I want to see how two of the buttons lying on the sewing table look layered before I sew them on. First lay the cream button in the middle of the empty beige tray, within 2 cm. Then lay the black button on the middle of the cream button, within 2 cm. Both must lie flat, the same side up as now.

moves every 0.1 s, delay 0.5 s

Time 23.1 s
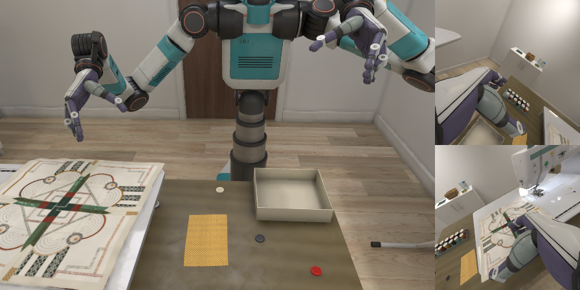C533 R433581404566557452432519429093t515490622i521603619m504605623r487605619l472601598e422608504 L559542392427542446436487576093t515510622i521397619m504395623r487394619l472399598e641568450

hold
Rm500499500
Ri498500500m500485501r500493502l500498501
Ri496500500m500461494r500464501l501481507
Ri495500500m501442477r501442485l504457503
Rm502448466r503439464l509440482
Rm502470470r504461461l509451468
Ri499500500m501489483r503483472l507474470
Rm501497493l503492483
Rr500499494
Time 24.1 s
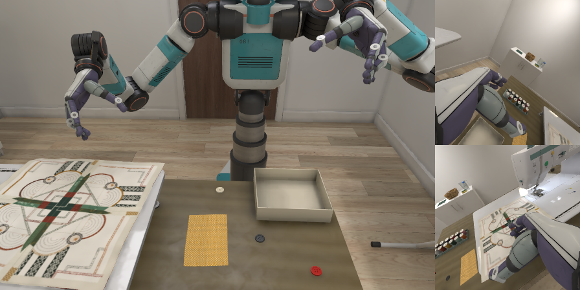C533 R433581404566557452432519429086t515490622i518603619m504578622r487584623l472591603e422608504 L559542392427542446436487576093t515510622i521397619m504395623r487394619l472399598e641568450

R505501500500498502500t500504500i500497501l501499497
R512502499500495504500t500508500i500494502r500500498l501500499
R520504498500491507500t500510500i500491503
R527506498500488511500t500510499i499490502 L500499501
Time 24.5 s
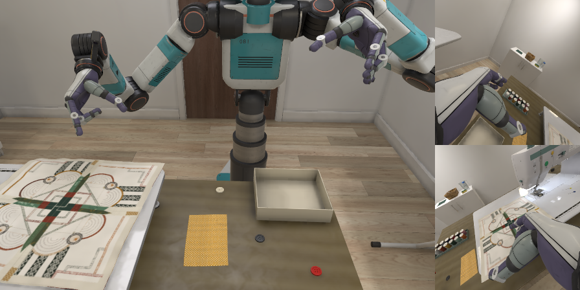C533 R433581404566557452432519429065t515490622i516603619m506537588r491532582l481534575e422608504 L558542392427542446436487576093t515510622i521397619m504395623r487394619l472399598e641568450

R531507498500487512500t500510496i499490497
R533507498500486512500t500511489i500490492
R533507497500486512500t500510487i500490487
R532507497500486512500t501510489i501490487
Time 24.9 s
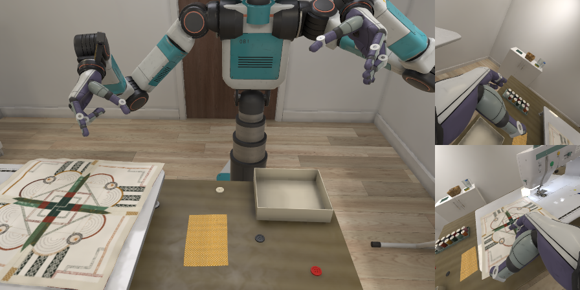C533 R437582404566560455435516425057t515496622i516599620m506536587r491532578l482532571e421607504 L558542392427542446436487576093t515510622i521397619m504395623r487394619l472399598e641568450

R532507498500486512500t501509492i501490491
R533507498500486512500t501510495i502490496
R533507498500486512500t501510497i501491499
R533507498500486512500t500505499i500498499l501500500
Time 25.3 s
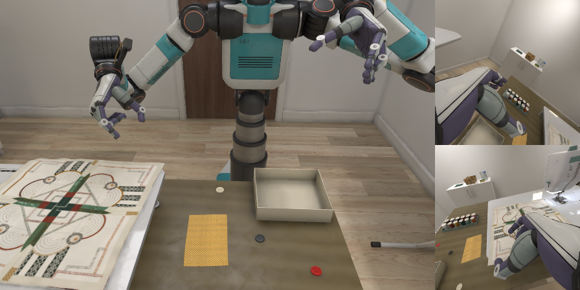C533 R451585404562572469450505413036t515510615i515586616m506536587r491532578l482532571e419605502 L558542392427542446436487576093t515510622i521397619m504395623r487394619l472399598e641568450

R532508498500486512500t501510497i501492496m500499497r500499496l501499497
R532510498500486512500t500500499i500498500m499500500r500500499l501500500
R532511498499486512500t500501500m500500501l500500501
R532512498500486512500t501502499i501495499m500500499r500500499l501500500
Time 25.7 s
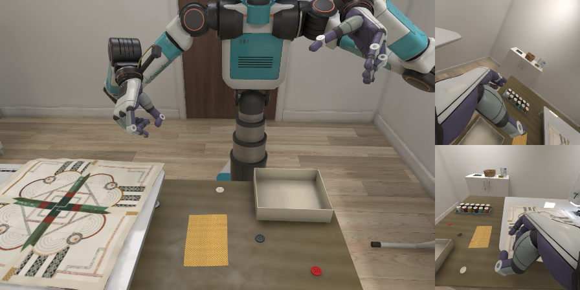C533 R465589403553583481470497405018t517521605i517573606m507536587r491532578l482532571e417601496 L558542392427542446436487576093t515510622i521397619m504395623r487394619l472399598e641568450

R531514498500486512500t500499500i500501500m500500501r500500501l500501501
R530516498500486511500t500499500i500501500
R527520499500486511500t500498501
R523523499500486512500
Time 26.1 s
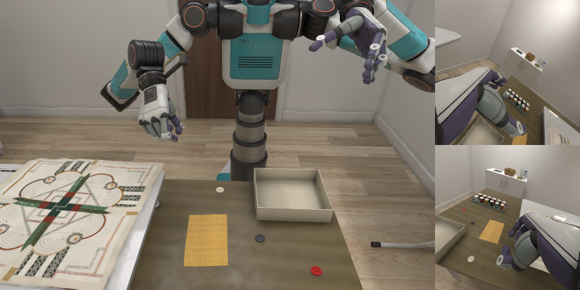C533 R479594402539592491492493401009t517528603i518567604m506536585r491531577l482532569e418599486 L558542392427542446436487576093t515510622i521397619m504395623r487394619l472399598e641568450

R517526499500486512500
R513527499500487511500
R510523500499490509500
R507517500499492507500
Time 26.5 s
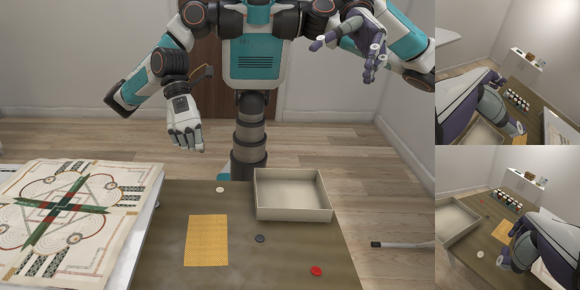C533 R492601402523597498515494401009t517527603i518568605m506536587r491532578l482532570e424599476 L558542392427542446436487576093t515510622i521397619m504395623r487394619l472399598e641568450

R504510501500495504500
hold
hold
hold
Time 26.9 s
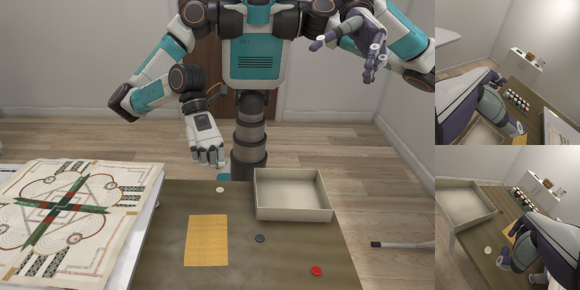C533 R498613402505600500535498406010t518527604i518568605m506536587r491532579l482533571e429601471 L558542392427542446436487576093t515510622i521397619m504395623r487394619l472399598e641568450

hold
R500505500
R501511501
R502519501
R502524501
R501525501
